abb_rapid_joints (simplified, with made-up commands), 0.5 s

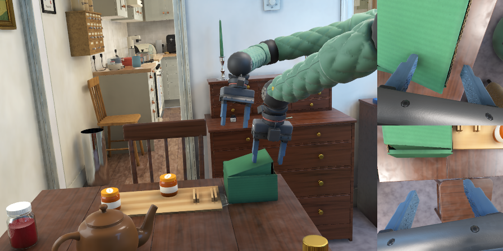R joints 77 38 -86 113 75 -71 -30, 720 -12 193, 15 30 -94, 95 23 23, 70. L joints 93 50 -114 124 71 -62 -10, 636 168 118, 14 -12 -98, -99 -5 -14, 68. Torso joints 706. Base. Camera 803 1382 519, 5 -97 -23, -100 -4 -7
T_ROB_R: MoveAbsJ [77.1,38.0,-85.6,112.9,74.5,-71.4,-30.1], v10, fine, tool0;
T_ROB_R: g_MoveTo 70.1;
T_ROB_L: MoveAbsJ [93.0,50.3,-114.4,124.2,71.2,-61.9,-9.5], v10, fine, tool0;
T_ROB_L: g_MoveTo 67.7;
Set_torso [706.0];
Set_base [0.0,0.0,0.0];

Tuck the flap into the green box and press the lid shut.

T_ROB_R: MoveAbsJ [79.5,37.7,-84.9,108.1,85.2,-80.2,-23.5], v80, fine, tool0;
T_ROB_L: MoveAbsJ [93.1,46.0,-116.0,121.8,78.2,-68.7,-9.7], v60, fine, tool0;
T_ROB_L: g_MoveTo 70.7;
Set_base [-0.1,0.0,0.0];
